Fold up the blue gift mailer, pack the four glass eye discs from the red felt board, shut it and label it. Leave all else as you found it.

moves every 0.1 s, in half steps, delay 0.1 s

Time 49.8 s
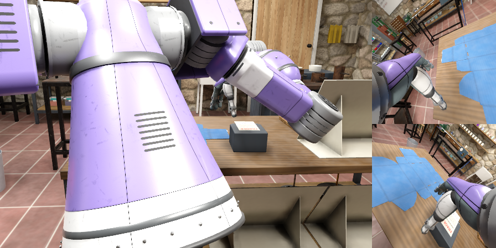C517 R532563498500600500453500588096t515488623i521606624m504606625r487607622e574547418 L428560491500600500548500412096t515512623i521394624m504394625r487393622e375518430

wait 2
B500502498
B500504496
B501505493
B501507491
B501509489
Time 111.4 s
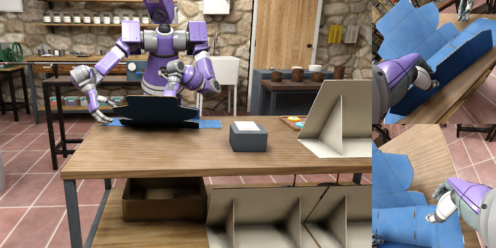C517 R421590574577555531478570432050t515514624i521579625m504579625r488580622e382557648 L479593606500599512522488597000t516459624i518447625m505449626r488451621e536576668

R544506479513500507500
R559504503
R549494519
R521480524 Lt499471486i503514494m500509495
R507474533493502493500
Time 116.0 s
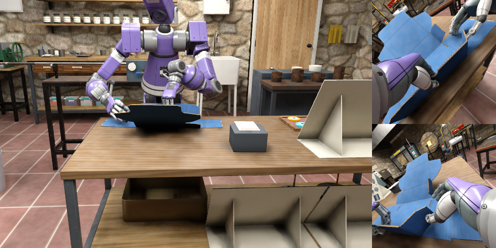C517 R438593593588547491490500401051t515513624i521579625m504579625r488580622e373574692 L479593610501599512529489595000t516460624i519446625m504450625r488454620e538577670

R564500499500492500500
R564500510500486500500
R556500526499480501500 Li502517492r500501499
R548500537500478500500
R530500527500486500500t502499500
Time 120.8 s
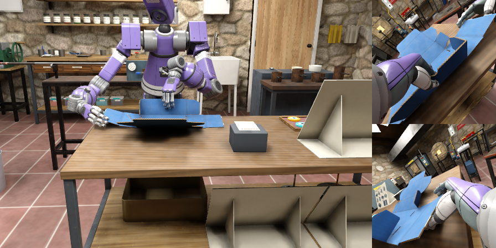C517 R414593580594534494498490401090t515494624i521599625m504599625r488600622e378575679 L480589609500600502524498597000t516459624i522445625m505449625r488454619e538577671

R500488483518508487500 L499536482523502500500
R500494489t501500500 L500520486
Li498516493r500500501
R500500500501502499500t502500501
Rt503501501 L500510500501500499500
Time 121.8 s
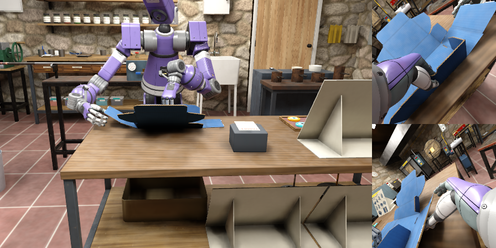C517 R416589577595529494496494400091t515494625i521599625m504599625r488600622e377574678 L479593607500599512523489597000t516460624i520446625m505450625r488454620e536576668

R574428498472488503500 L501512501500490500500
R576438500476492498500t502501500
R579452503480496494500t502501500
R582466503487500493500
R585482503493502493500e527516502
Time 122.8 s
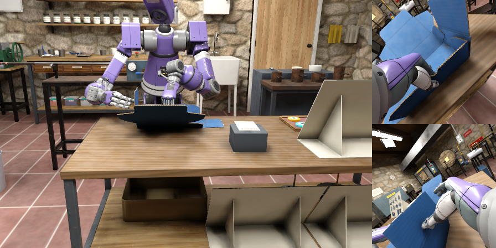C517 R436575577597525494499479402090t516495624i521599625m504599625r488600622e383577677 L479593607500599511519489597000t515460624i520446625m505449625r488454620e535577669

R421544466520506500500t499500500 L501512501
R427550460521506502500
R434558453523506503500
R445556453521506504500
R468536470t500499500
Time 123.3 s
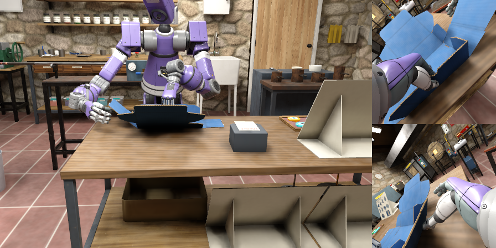C517 R418589567596526494494498400090t515495624i521599625m504599625r488600622e382572667 L479593607500599511519489597000t515460624i520446625m505449625r488454620e535577669

R487514490506502503500
R499504499501502501500
hold
hold
R501500499
hold
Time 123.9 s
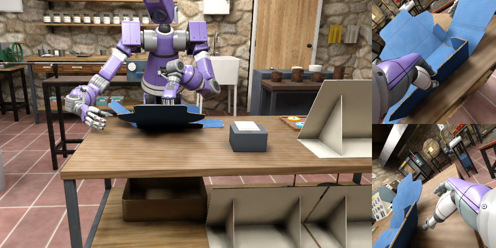C517 R416591566596527493493500400091t515494624i521599625m504599625r488600622e382571666 L479593607500599511519489597000t515460624i520446625m505449625r488454620e535577669

R510502479493502499500
R526502441482504498500 L501512501503498500500
R543502418472506497500
R550504423470506496500
R563504449476500498500
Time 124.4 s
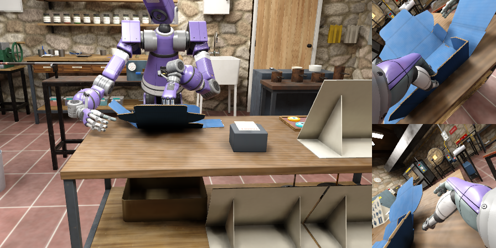C517 R424591552596523486490483402091t515494624i521599625m504599625r488600622e395569652 L479593607499599512519489598000t515460624i520446625m505449625r488454620e535577669

R582502481487494501500
R578500502490490507500
R551496512483488514500
R521488519473488521500
R501478530465490524500
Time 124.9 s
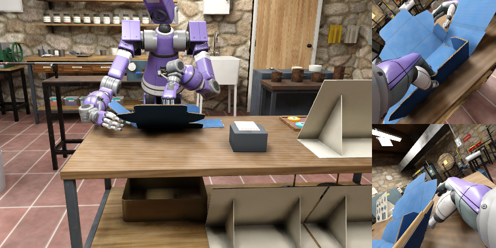C517 R439590552595530490501466406091t515494624i521599625m504599625r488600622e402571649 L479593607499599512519489598000t515460624i520446625m505449625r488454620e535577669

R491478534460486522500
R490490527459478518500
R491500520459472512500
R493504516459470510500
R498502524466474505500
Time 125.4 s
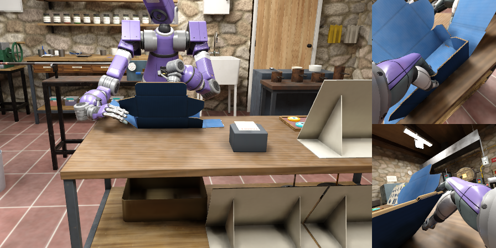C517 R437588559591541494524436427091t515494624i521600625m504599625r488600622e401566645 L479593607499599512519489598000t515460624i520446625m505449625r488454620e535577669

R508498537480484500500i501499500
R520500548500492497500e487550558
R529498553520500497500
R536496551534504497500
R535494544542506497500 Lt498471486
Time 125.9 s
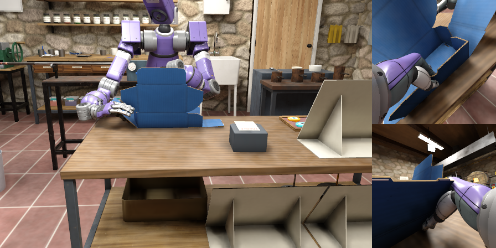C517 R442587571592540501528439426090t515494624i521599625m504599625r488600622e397576658 L479593607499599512519489598000t515460624i520446625m505449625r488454620e535577669

R529496536548504497500i500500501
R520498528551500497500t502501500
R513502521551496497500t503501500
R508504514552494499500t504501500
R506502506554496495500
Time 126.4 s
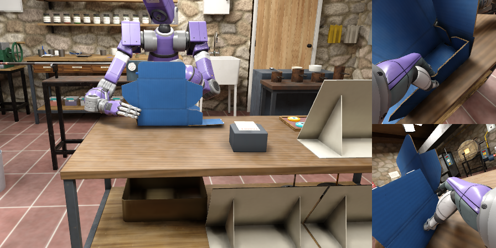C517 R447586579592534519528478407090t513494624i521600626m504599625r488600622e390576665 L479593607499599512519489598000t515460624i520447625m505450625r488454620e535577669

R503500497551500489500t505500501i500498500
R501496493550504485500
R501492490551504483500t504501501
R501490487548506486500
R503488486547510490500
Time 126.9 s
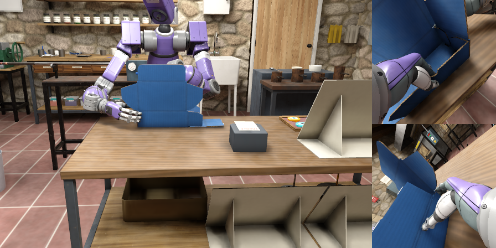C517 R447584578595511528526518405091t516493624i521599625m504599625r488600622e388573661 L479593607499599512519489598000t515460624i520447625m505450625r488454620e535577669

R509486483545518497500
R517484477541524510500t503503500e466478500
R521486485528528517500e458474508
R520490503511530523500t503505501i500501500e453478521
R521500521490526527500t502505501
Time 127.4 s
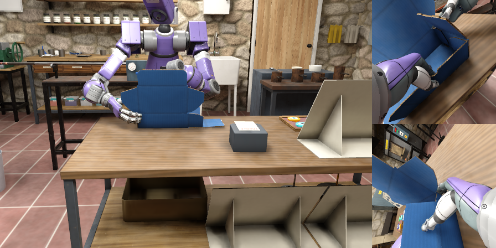C517 R450581574599510513507546412092t516492624i521599626m504600625r488601622e382569661 L479593607499599512519489598000t515460624i520446625m505449625r488454620e535577669

R522508531472518531500t501505501
R520516531464506532500t499503501r499497500
R517522526463496534500t496501500i500499500
R513520516472492528500t494500500i500498500
R508514509t493498499r499497501
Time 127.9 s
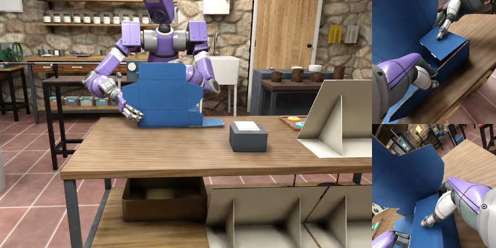C517 R454584580592539498490520403086t521499625i520601625m504599625r488600621e374568669 L479593607499599512519489598000t515460624i520447625m505450625r488454620e535577669

Rt491496499
Rt490495499i501498501
Rt488494498
R506508503497496503500t488494498i502497501 L500510500t498484494i500508497m500503498r500501500e509496497
Rt487494498 L499506499t500501500i500501500m500501500r500501500e513492493
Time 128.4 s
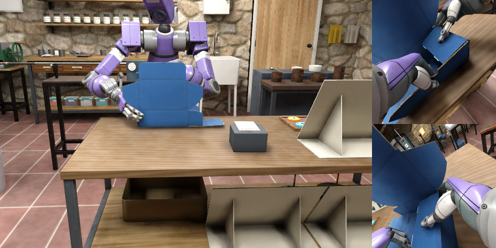C517 R454585580592540498490518402088t520497625i520600625m504599625r487599622e374568669 L479593607499599512519489598000t515460624i520447625m505450625r488454620e535576668

R507508501499496504500t487494498 L496504499i500499500m500499500r500499500e509492492
Rt487495498i501497500r500499500 L496500499t500501500i500498500m500498500r500498500
L497486497489498500500t500500499i500497500m500497500r500496500
Ri501499500 L501466499470494501500t500500499i500496500m500496500r500496500
R501506504 L503458500458490503500t500505499i500491500m500489500r500489501
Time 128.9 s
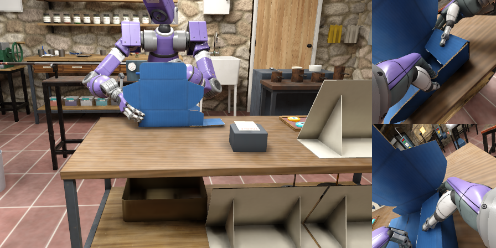C517 R455585580591540499490519402091t514493624i521597625m504599625r487599622e375568669 L479590606499600503517497599007t516467625i520444625m505447625r488451620e538576669

Rt491499498 L500460503453490504500t500511498i500486500m500485500r500485501
Ri501500500r501500500 L496468504450490504500t499513498i501487500m499485500r500481501
Rt492500498i501501500 L491478506452488503500t499511498r500486501
Ri500501500r500501500 L489488506453488504500
Rt494500499 L486498503453490504500
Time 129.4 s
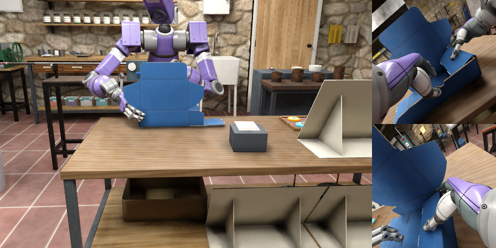C517 R455585580591541499491519402092t512493623i522599625m504599625r488599622e375568669 L477582606498591460506541591040t514484623i521429625m504429625r488429621e540581679

Rt495501499 L473504501462490501500t501499500e484520532
Rt495501500i500500501 L453504498477488500500t501497501e458512503
Rt496501500 L441502494494490500500t501495501e441504477
L441502491507490501500t501494501e429500468
Rt497501500 L456502493523492503500t502494501
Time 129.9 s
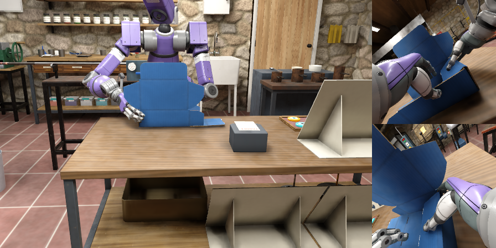C517 R455585580591541499491519402093t513493624i521602625m504599625r487600622e375568669 L466582604502584446497555584039t514483624i521428625m504429625r488429621e529584679

L477500494538498504500t502494501
Rt497502501i501497500 L492504491547502505500
Ri501496500 L497508489549502505500t501495500
R497500497509496497500t498502501 L499514487548500506500e466478463
R492494491528490492500t497502500 L502520484548500506500e483470452
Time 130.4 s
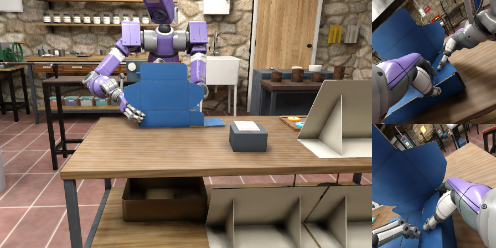C517 R455585580591541501492521403090t514494625i521598625m504599625r487600622e375567668 L463584603498598482495517598034t515478625i521428625m504429625r488429621e517580671

R483490486535482485500t497502500i500499500 L503518486538502504500e497470458
R477492486528476475500t502500500 L504510493518500502500t501498499e502484479
R476496490519472468500t504499500i499501500 L501504499506500500500i500500501
R475500491510468465500i499502500r500497500 Lt500498499
R473504493499466465500r500497500
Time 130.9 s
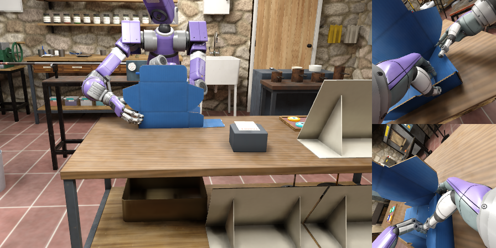C517 R449584578594516530522541411090t514495625i521599625m504599625r487602621e381566659 L463586602496600500495500600034t516477624i521429625m504429625r488429621e516576665

R473510496487464467500r500497500 Lt499499500
R479514501476468473500r500497500
R489514506466478483500
R497516508459488493500r501498501
R501516510453498498500
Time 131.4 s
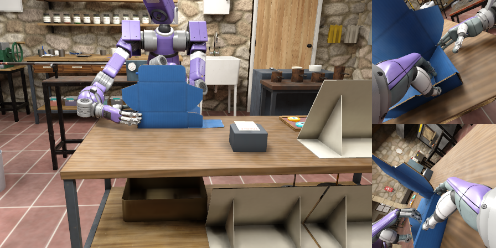C517 R444586579587507550549513413091t515494625i521601625m504600625r487599621e393565648 L463587602497600500495500600034t515478624i521430626m504429625r488429621e516576665

R508518511459514504500r500501500 L497510500499500507500
R517514514467530507500i501497501m501498501 L494524500498500521500e518518524
R515508516480532506500m500499500 L489534500498500530500t499499499i501499500e534520528
R507500510493518501500 L482538498498500533500e530518527
R504500501i500496501 L475534494498500527500t500499500e514516526
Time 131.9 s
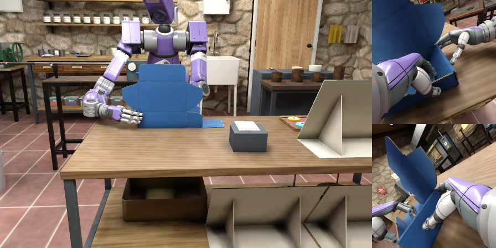C517 R447589581593521530532492406091t515494625i521601625m504599625r487599621e390574662 L460592602478598499495500600035t514479624i521430625m504429625r488429621e521580670

R506502500m500501500 L472528494500500520500i500498500
R507502501500500500500i500496501m500501500 L470518496499500513500i500499500m500499500r500501500
R508502503 L472512497500500508500t502494499i500503499m500501500r500506500
R511502503 L472510500500500506500t502489498i500505500m500502500
R517504503i501496500 L470510501500502506500t502486498i501505500
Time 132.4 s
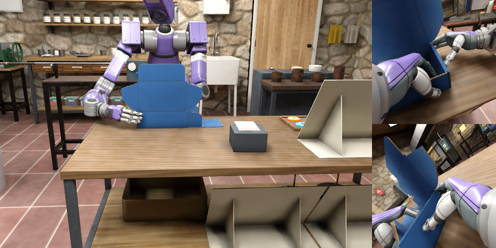C517 R447589581593521530532491406094t513491624i521599626m504600625r487599621e390574662 L454596601468595498494500600037t513482624i519432624m504430625r488433622e519582673

R518504504t503505501 L472510503t503482497i501505499m500503499
Lt505483497i502505499
Rt505508502 Lt506485498i502504500m500501500
Rt505508502i501498501 Lt506487498i502503500m500499500
Rt505509502 Lt506489499i502502500
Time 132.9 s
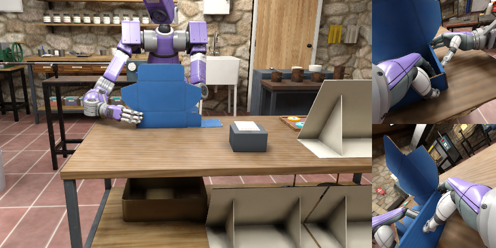C517 R448589581593521531533492406094t512490623i521599625m504600625r487599621e390574661 L452596601467594498494500600034t510481624i519433624m504432624r488434621e518582674

Rt506510502 Lt505491499i502501500m500498500
Rt506510503 Lt505493500i502500501m500498501
Rt507511503
hold
Rt507511503 Lt504494499i502499500
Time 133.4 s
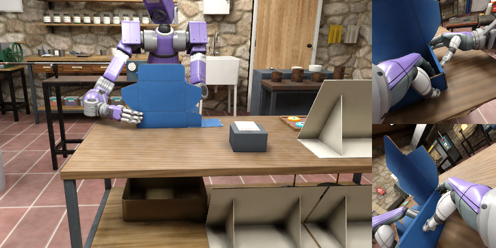C517 R448589581593521531533492406093t513492624i522600625m504600625r487599621e390574661 L452597601467594498494500600035t511481624i519433625m504429625r488434621e518582674

Rt507512503 Lt504495499i501498500
R516504504 Lt504496500m500499500
R516504504t507512502 L489500500t503495500i501498501
R514502506i499496501 L487498501t503491499i501500500m500501499
R514502506 L486498500t502490499i502501500
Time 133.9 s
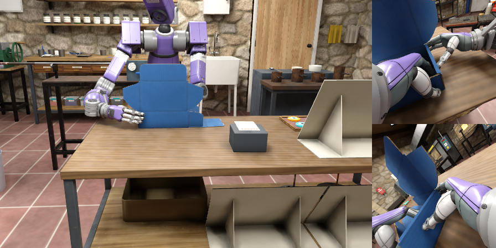C517 R449589581593521531533491406092t515494624i522601625m504600625r487599621e390574662 L451597601467594498494500600036t513481624i519433624m504429625r488434621e518582673

R517502506i499495501 L486498500i502501500
hold
Rt507511502i499494501
hold
Lt503491499m500500501
Rt508512503i500494502
Lt503492499i502500501
L486504500t503493499
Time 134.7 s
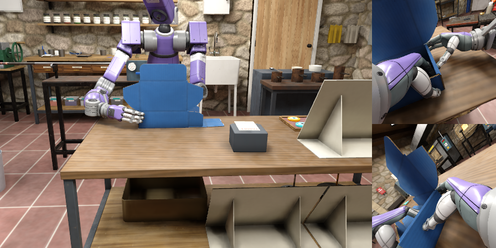C517 R449589581593521531533491406092t514494624i521600625m504600625r487599621e390574662 L451597601467594498494500600035t513481624i519433624m504430625r488434621e517582673

Rt508512502i500493501 L487512501i502499501
Rt505507502i500496501m500499500r500498500 L486514503t503494500i502498501m500499500
Rt502507502m500498500r500495500 L486514503t502495500
R507500504513500499500t502511502i500494501m500497500 L491510503
R494494503531492500500t502511502m500497500 L499508501
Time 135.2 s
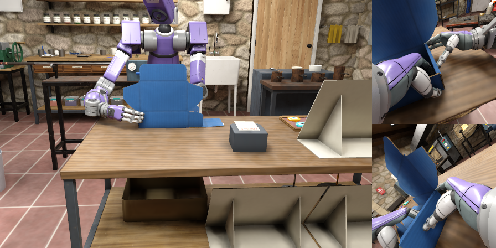C517 R448588581592520533534494406089t511495625i521600626m504598625r488595621e390574661 L451598601467594497494501600036t514482625i519434624m504429625r488434621e518582674

R490486499542492503500t504513502i500493501m500497500 L501508501i502497501
R494484491548498506500t504508501r500497500
R504484493541510513500t502503500i500497500r500497501
R514486497527520521500t502498499i500499500r500497501 Lt500496499
R516494507503520520500t504497500i500501500r500498501e457492531
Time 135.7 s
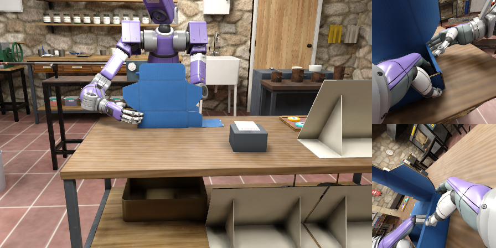C517 R448585580592516536531529409078t508502625i521594626m504596625r487598621e384568658 L452598601466594498495501600036t515482625i520434625m504429625r488435621e518582674

R513506513477510511500t507498500r500499500
R507520513475502506500
R504526510487500501500t497500499i500501499 Lt500494500i501499500
R504532507t493499499 Lt500493500
R506538506t490499500 L496506499t500493499m500501500
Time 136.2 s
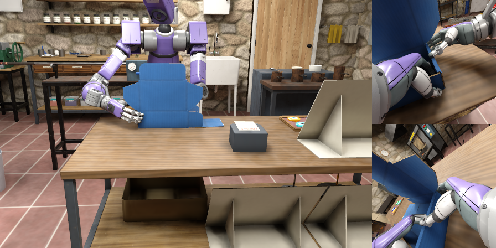C517 R449587581592524530526518405083t528498624i521595626m504597625r488598621e382570663 L452598601466594498495501600036t516481625i520433625m504429625r488435621e518582674

R506534506i500501500 L494506500
R506528506t484500501 Lt500495499i501498500
R507522507 Lm500499500
hold
Lt500494500i501499501
Lt500492499i501500500m500501499
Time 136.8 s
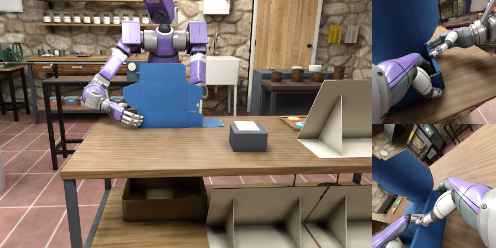C517 R449589581592523531526519405086t535496623i521597626m504596625r488598621e383570662 L452598601467594498495501600035t516481625i520433624m504430625r488435621e518582674

Lt500491499i501501500m500501500
R507520507 Lt500492499i501500500
R507522507 Lt500493499
R507524507
Lt500494499i501499500
Lt500495500m500499500
Lt500496500
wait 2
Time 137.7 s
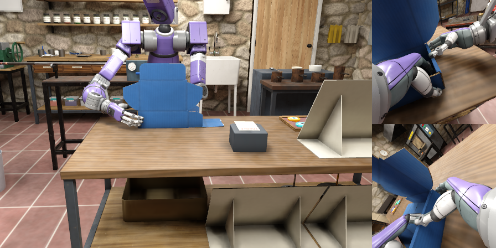C517 R449590581592523531526520406086t537495623i521597626m504596625r488598621e383570662 L452598601467594498495501600036t516481625i520433624m504429625r488435621e518582674

R503520509494500514500t481501502 L494506500501500499500i501498501
R500520508494500523500t481500502i500502500m500501500r500501500 L493508499
R499520507493502527500t480498502i500504500m500503500r500503500 L493508499501502496500
R497522508493502527500t480497501i500504500m500504500r500504500 L494508500503502494500t500496499
R497522508493500527500t477497501m500504500 L493508499501502493500
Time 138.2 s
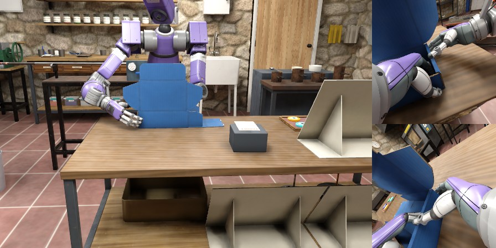C517 R447590581588537530523522405091t541494623i521601625m504599625r488600621e379567662 L451598601470595498495500600036t515481625i520433625m504429625r488435621e517582673

R497522508494500525500t473497501 L493508499500500494500
R500520508494500520500t469497501 Lt500494500i501499501
Rt465498501 L494508500501502499500t500491499i501500500m500501500
Rt463499500 Lt500490499
R501524510494498503500t460500500 Lt500492499
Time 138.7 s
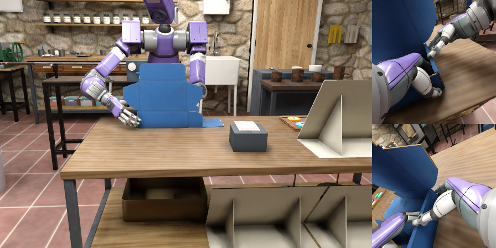C517 R447590581584546530520525405096t539491622i521601625m504601625r488602621e377564660 L451598601473596498495501600035t515481625i520433625m504430625r488435621e516581673

Rt458501499 Lt500494499i501499500
Rt458502499 Lt500495499
R501526507t458505499 Lt500496500i501499501m500499500
R500520508t461505499
R501514507t458507498 Lt500494500
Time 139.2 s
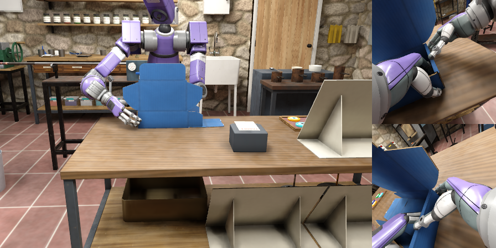C517 R447589581584546530520526405096t533488622i521601625m504601625r488602621e376564660 L451598601473596498495501600036t515481625i520433625m504429625r488435621e516581673

R503510506t461507498 Lt500495499i501499500
R504510504t464507498
R506514503t466508498 Lt500496499i501498500
R506518503 L496508499
R503526506t470509498 Lt500494500i501500501m500501500
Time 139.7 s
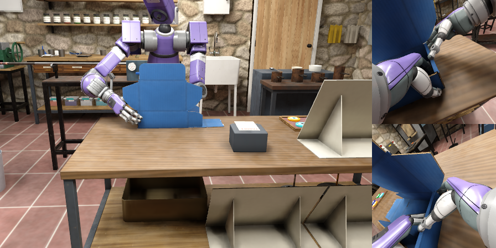C517 R448587581583546530520525405096t523488623i521601625m504601625r488602621e376563659 L451598601473596498495501600036t515481624i520433625m504429625r488434621e516581673

R500536508t470510498 Lt500492499i501501500
R499542510t469511498 Lt500491499
R499546513t468512498 Lt500493499i501500500
R500544511t467513499 Lt500494499i501499500
R503540511t463514499 Lt500495499m500499500
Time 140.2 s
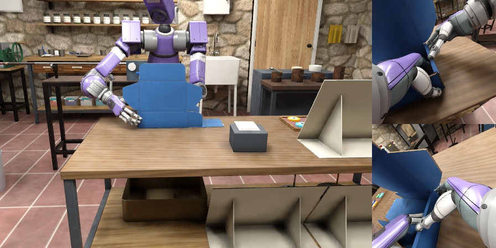C517 R447589581584546531520526406096t531487623i521601625m504601625r488602621e377564660 L451598601473596498495501600035t515481625i520433625m504430625r488434621e516581673

R504538510t461515499 Lt500496499
Li501499501
Rt461516500 Lt500494500
Rt461517500 Lt500491499i501501500m500501500
Rt461518500
Rt461518500 Lt500493499i501500500
R504530507t461518501 Lt500495499i501499500
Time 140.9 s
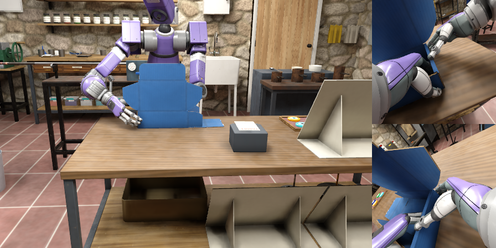C517 R447589581584545531521526406096t532488623i521601625m504601625r488602621e377564660 L451598602473596498495501600035t515481624i520433625m504430625r488434621e516581673

R504510504493500501500t461519501 Lt500496499m500499500
R503488500499502496500t462519501
R501484496506504492500t467518500 Lt500496500
R501488493511506486500 Lt500493500i501500501m500501500
R506494492516506482500t479514498 Lt500491499i501502500
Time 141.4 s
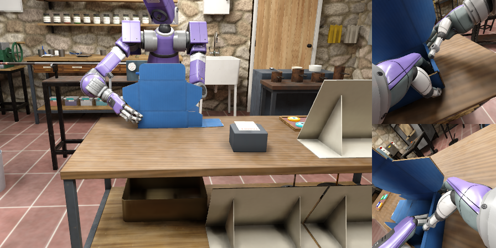C517 R448584581587537532520533408091t508496624i521601625m504601625r488603621e377563659 L451598601473596498495501600035t516480625i520432625m504429625r488435621e516581672

R510500496517506483500t486511498 Lt500493499
R509502497511504489500t492510499r500498501 Lt500495499i501501500
Rt496509500 Lt499496499m500499500
R501506499499500499500t500507501r500496501 Lt499497499i501500500
Rt502506502r500496501
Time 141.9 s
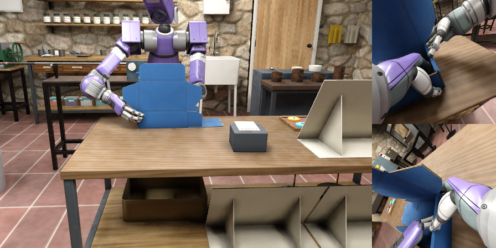C517 R450583580590527533521539410089t499498623i521601625m504601625r488604621e379564658 L451598601473596498495501600035t516480624i520432625m504429625r488435621e516581673

Rt505505502 Lt499498500i501499500
R500504494506502494500t507504502r500496501
R500502492514502489500t508502502 Lt499496500
R499500490518504487500t510497501r499497501
R497498491517504489500t508493500
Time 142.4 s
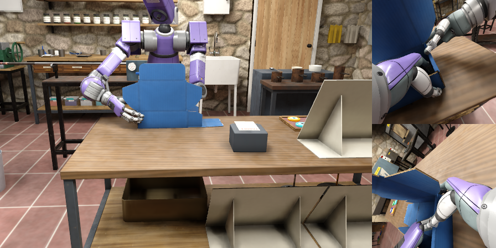C517 R449583579592519533522545413087t509500626i521601625m504601625r488601622e381565657 L451598601473596498495501600035t516480625i520432625m504429625r488435621e516581672

R497498494511502494500t506493499 Lt499497499
hold
R499502499
hold
Rt500499500 Lt500494499i501500500
Lt500493499i501501500m500501500
R500502500497500500500
